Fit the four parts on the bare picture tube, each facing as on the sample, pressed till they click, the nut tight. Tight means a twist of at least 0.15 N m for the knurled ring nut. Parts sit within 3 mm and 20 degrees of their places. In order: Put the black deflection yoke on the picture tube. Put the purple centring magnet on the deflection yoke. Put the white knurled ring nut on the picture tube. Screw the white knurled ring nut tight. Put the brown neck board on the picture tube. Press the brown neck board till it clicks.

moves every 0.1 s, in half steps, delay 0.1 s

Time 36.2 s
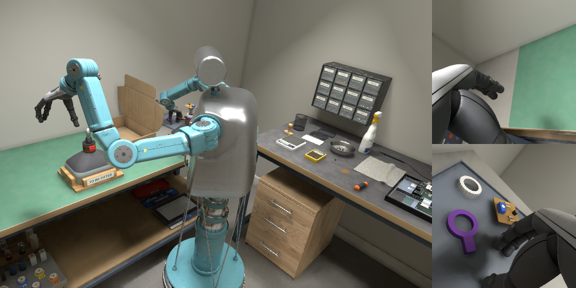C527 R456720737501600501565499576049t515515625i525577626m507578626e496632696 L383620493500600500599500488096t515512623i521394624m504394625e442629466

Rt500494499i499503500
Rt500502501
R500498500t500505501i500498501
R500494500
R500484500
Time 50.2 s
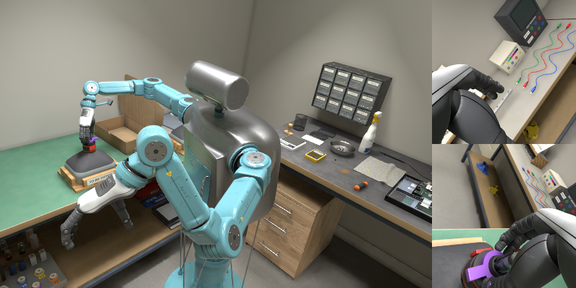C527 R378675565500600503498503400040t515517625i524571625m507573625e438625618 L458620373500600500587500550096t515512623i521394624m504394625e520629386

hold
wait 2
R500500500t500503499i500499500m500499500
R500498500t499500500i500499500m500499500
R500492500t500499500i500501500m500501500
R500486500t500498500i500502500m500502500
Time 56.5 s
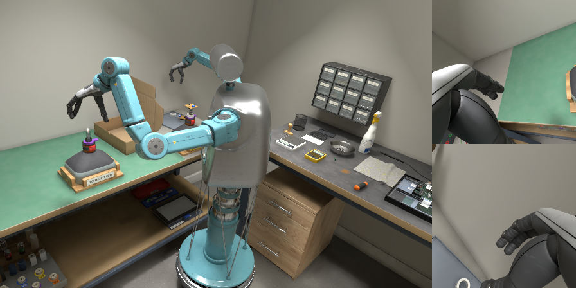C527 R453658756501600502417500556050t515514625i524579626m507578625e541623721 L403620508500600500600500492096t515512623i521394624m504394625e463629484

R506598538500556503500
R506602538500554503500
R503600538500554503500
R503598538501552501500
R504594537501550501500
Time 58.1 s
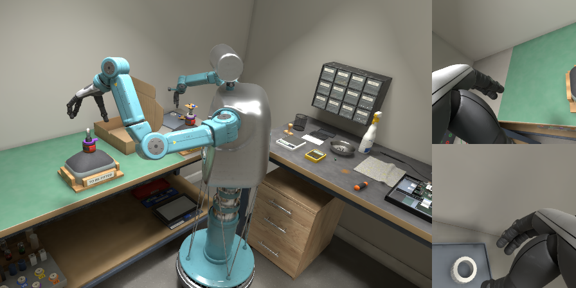C527 R453702771500600501477499597050t515514625i524579625m507578625e524629721 L403620508500600500600500492096t515512623i521394624m504394625e463629484

R479556498503500500500
R486548499
R494538500
R499532499
R500526500
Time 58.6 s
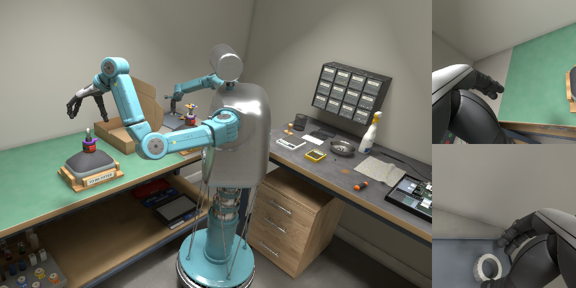C527 R449716771500600502477498597050t515514625i524579625m507578625e515635718 L403620508500600500600500492096t515512623i521394624m504394625e463629484

R500520500
R500510500
hold
R500500500
Rt500506500i500495500m500495500
hold
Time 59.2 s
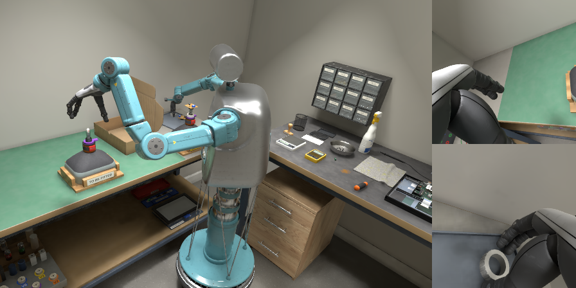C527 R449719771500600502477498597048t515515625i524578626m507578625e514636718 L403620508500600500600500492096t515512623i521394624m504394625e463629484

Rt500506500i500495500m500495500
Rt500505500i500495500m500495500
Rt500505500i500494500m500495500
Rt500501500i500499500m499500500
Rt501506498i500499499m500499499
Rt501510498i499497499m500497499
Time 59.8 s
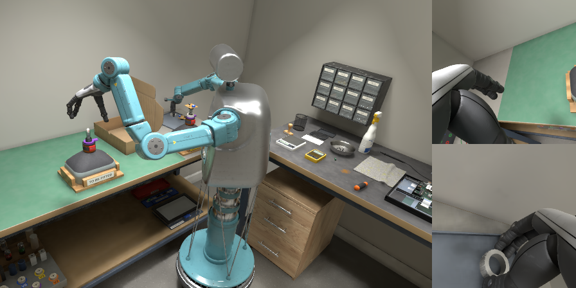C527 R449719771500600502477498597038t515519625i524572626m506572626e514636718 L403620508500600500600500492096t515512623i521394624m504394625e463629484

Rt501512498i499495499m500495499
Ri499494499
Rm500494498
hold
hold
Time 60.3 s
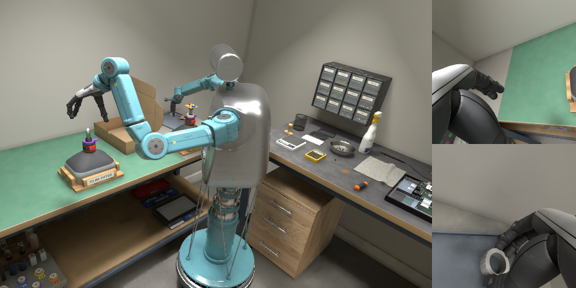C527 R449719771500600502477498597036t515522625i524572625m507572625e514636718 L403620508500600500600500492096t515512623i521394624m504394625e463629484

R500490500
R500480500
R500464500
R499452499
R499444493500492500500
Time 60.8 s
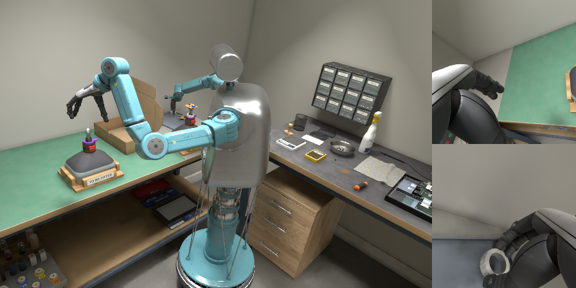C527 R449712771500600502477498597036t515521625i524572625m507572625e517633719 L403620508500600500600500492096t515512623i521394624m504394625e463629484

R496440487499480499500
R495424480499470499500
R493408474500464500500
R493402471500462500500
R491402470497460500500
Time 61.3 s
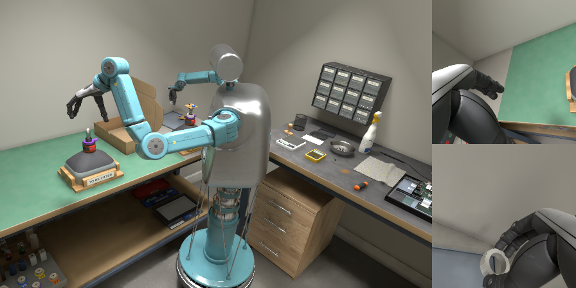C527 R448693766500600502455498589036t515521625i524572625m507572625e526628721 L403620508500600500600500492096t515512623i521394624m504394625e463629484

R491402470499460499500
R493400471499460499500
R493400471499460499500
R493402469500458500500
R491404467500450500500
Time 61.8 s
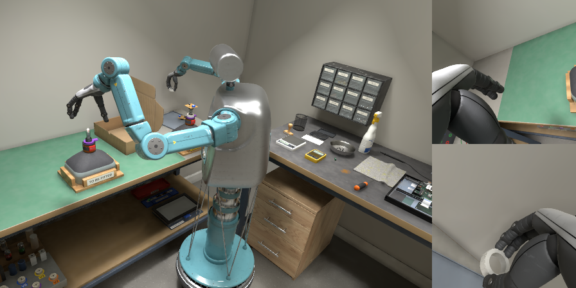C527 R446666758500600501425499566036t515521625i524572625m507572625e534623722 L403620508500600500600500492096t515512623i521394624m504394625e463629484

R490406466499444499500t500511498m500495499
R489410459499446499500
R486414450500450500500
R484420441500456500500
R481426433499464499500e465480497 Le500502500
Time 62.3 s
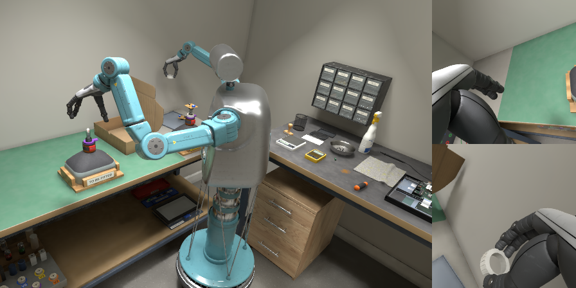C527 R442639744499600501402499521036t515522625i524572625m507572625e529620721 L403620508500600500600500492096t515512623i521394624m504394625e463629484

R479434424499468499500
R478440417500468500500
R478452414500468500500
R478458417500468500500
R481468433499472499500
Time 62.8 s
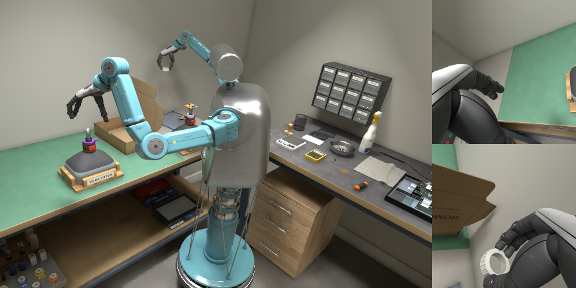C527 R437624723500600501400500491036t515522625i524572625m507572625e520615720 L403620508500600500600500492096t515512623i521394624m504394625e463629484

R486478450497478500500
R493490474
R498496491500496500500
hold
hold
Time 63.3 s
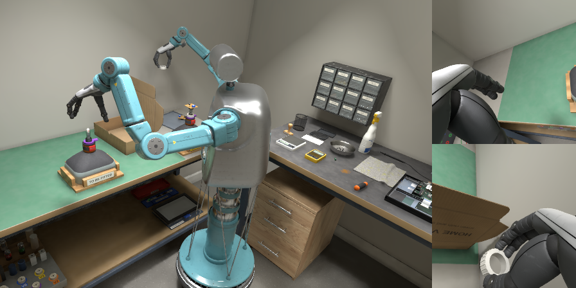C527 R435621716500600500402500480036t515522625i524572625m507572625e516614719 L403620508500600500600500492096t515512623i521394624m504394625e463629484

B500501501
B502505504
B505514511
B507525519
B510535527
B512543534
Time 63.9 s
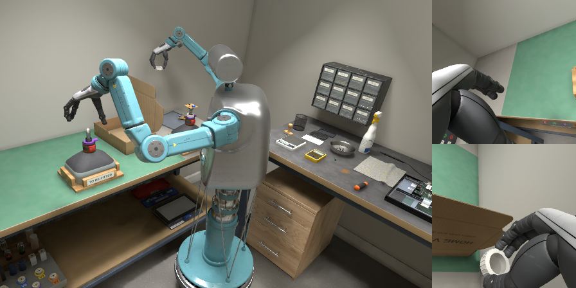C527 R429621707500600500403500477036t515522625i524572625m507572625e509614712 L404619498500600500600500496096t515512623i521394624m504394625e464629475

B514550540
B515556544
B516560547
B517562549
B517563550
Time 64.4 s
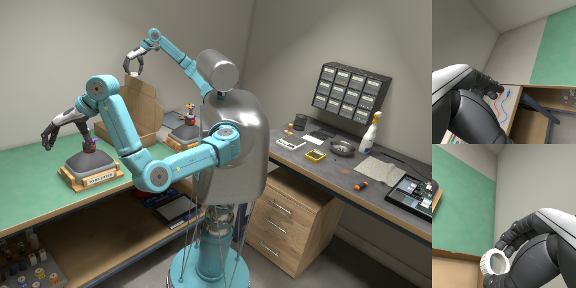C527 R399621652500600500408500461036t515522625i524572625m507572625e475614667 L411620442500600500599500513096t515512623i521394624m504394625e476629426

B517562549
B516560547
R501500501 B515555544
B514549540
B512542534
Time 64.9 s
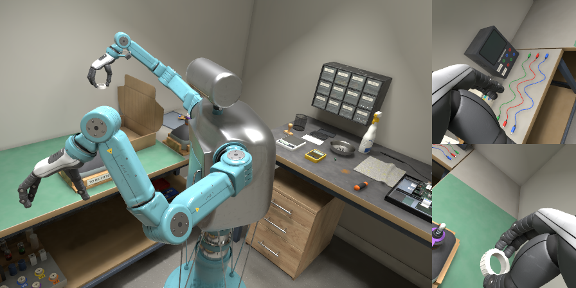C527 R380621591500600500417500445036t515522625i524572625m507572625e452614621 L430620386500600500595500531096t515512623i521394624m504394625e496629384

B509534527
B507525520
B505515512
hold
hold
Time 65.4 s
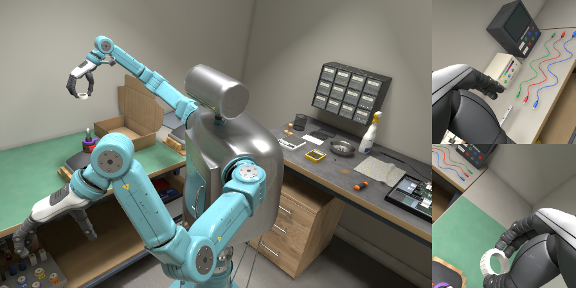C527 R375621563500600501421500438036t515522625i524572625m507572625e445614603 L441620363500600500592500539096t515512623i521394624m504394625e505629370

hold
hold
hold
hold
hold
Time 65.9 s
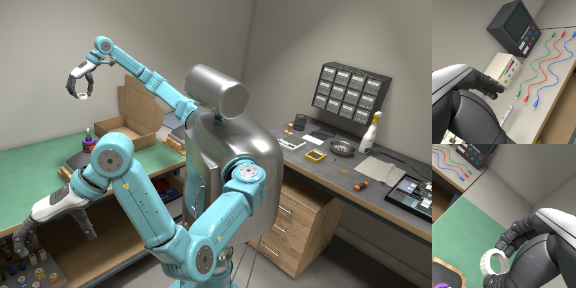C527 R375621564500600500421500438036t515522625i524572625m507572625e445614603 L441620364500600500592500539096t515512623i521394624m504394625e505629370

hold
hold
R500520500500492500500
R500542500500484500500
R499568499500474500500
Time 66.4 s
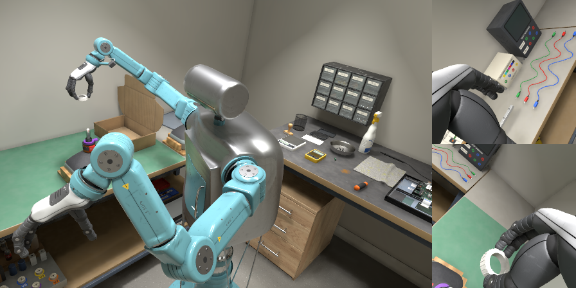C527 R375626564500600500425500434036t515522625i524572625m507572625e446616604 L441620364500600500592500539096t515512623i521394624m504394625e505629370

R499584496500466500500
R499592496500464500500
R500590497500466500500
R501574499500472500500
R501552499500478500500
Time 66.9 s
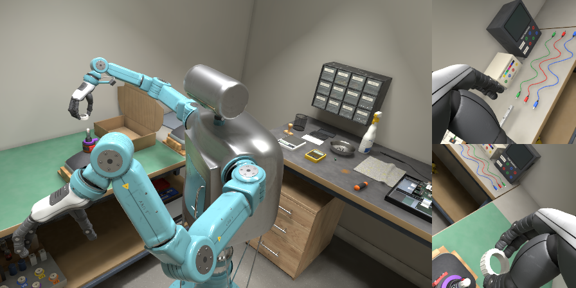C527 R374648563500600500448500414036t515522625i524572625m507572625e448621606 L441620364500600500592500539096t515512623i521394624m504394625e505629370

R500528500
hold
hold
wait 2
R508510506
R515522513499500499500
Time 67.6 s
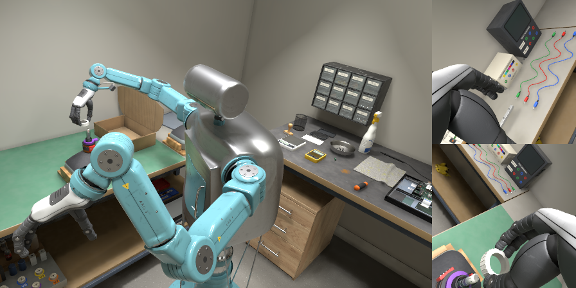C527 R374652563500600500452500412036t515522625i524572625m507572625e448622606 L441620364500600500592500539096t515512623i521394624m504394625e505629370

R515532516
R511538512
R505544506
R501546501
R500544500
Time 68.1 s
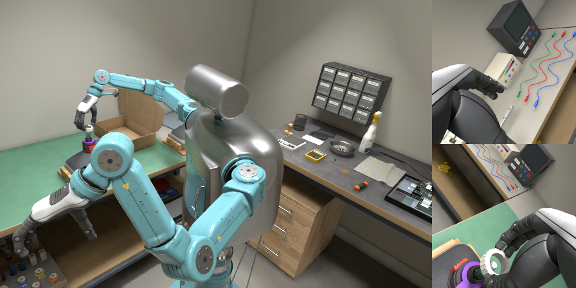C527 R377660566500600500452500412036t515522625i524572625m507572625e453624610 L441620364500600500592500539096t515512623i521394624m504394625e505629370

R500538500
R500530500
R500522500
R500518500
R500516500
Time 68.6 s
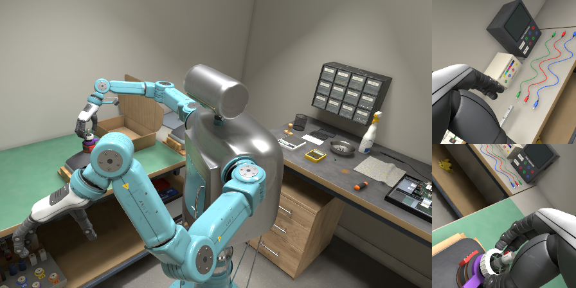C527 R377670566500600500453500412036t515522625i524572625m507572625e454625610 L441620364500600500592500539096t515512623i521394624m504394625e505629370

R500510500
hold
hold
R500502500500530500500t501513497i500494499m499493498
R501502501500564500500i500493499
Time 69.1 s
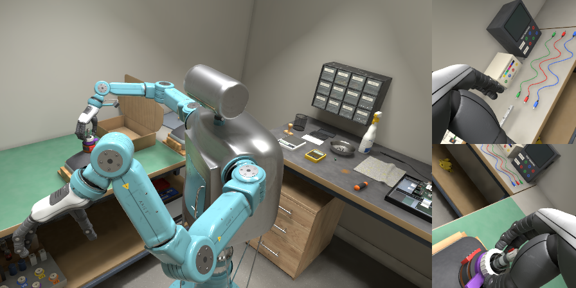C527 R377672566500600500453500412036t515522625i524572625m507572625e454625610 L441620364500600500592500539096t515512623i521394624m504394625e505629370

R503502500500582500500
R503502500500586500500
R503502500501588499500t502513497i499493499
R503502500501590499500
R503502500500594500500
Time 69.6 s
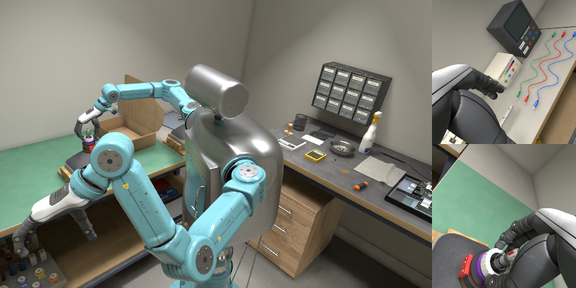C527 R378672566500600500407500463035t514522624i524572625m506572625e461623614 L441620364500600500592500539096t515512623i521394624m504394625e505629370

R503502500500602500500
R501502499500608500500e436506463
R501502499501610499500
R501500499501610499500
R501500499501612499500
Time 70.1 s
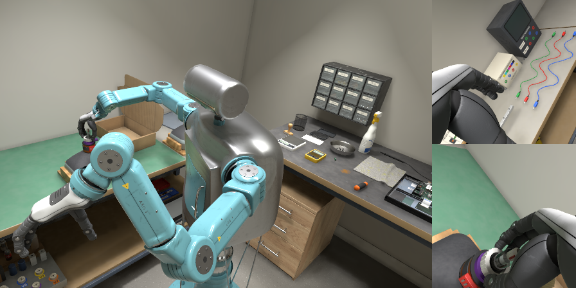C527 R378672565499600499416500554035t515522624i524573626m506572625e449625607 L441620364500600500592500539096t515512623i521394624m504394625e505629370

R501500499501608499500
R503502497500594497500e445486434
R503502497500580497500e457456445
R503500497500578497500e461444443
R501500499500590497500e466444436
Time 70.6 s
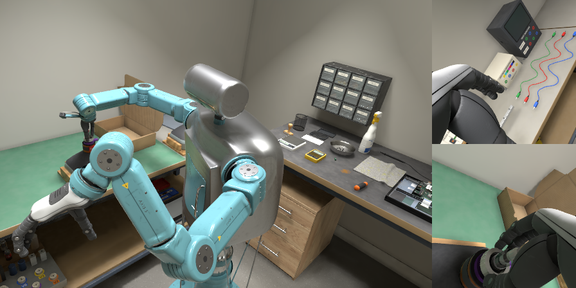C527 R378672565499600500497500600035t516522624i525572626m506571625e431620587 L441620364500600500592500539096t515512623i521394624m504394625e505630370

R500500497499602499500e467452429
R501500499500610500500e470468427
R500498497500604500500t499509499i499495499m500496499e473484432
R500498497500578500500t500503500i500499500m500499500e483494453
R500498497500552500500t499500500i500501500m500501500e491500467
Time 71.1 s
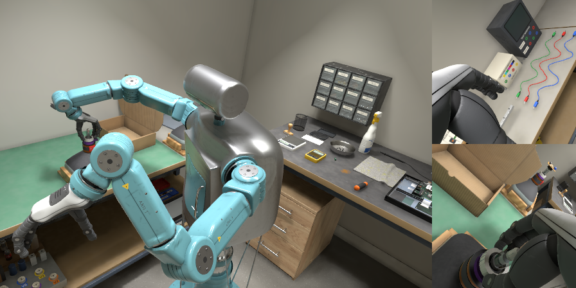C527 R378672565500600501573499568035t516521624i525572625m506571625e425613572 L441620364500600500592500539096t515512623i521394624m504394625e505629370

R501500499499540499500t500499500i500502500m500502500e493494469
R500500500500524500500t500499500i500503500m500503500e494484473
R499498501500478500500t500499500i500503500m500503500
R501500501500432500500t501498500i500503500m500503500
R501500501499402501500
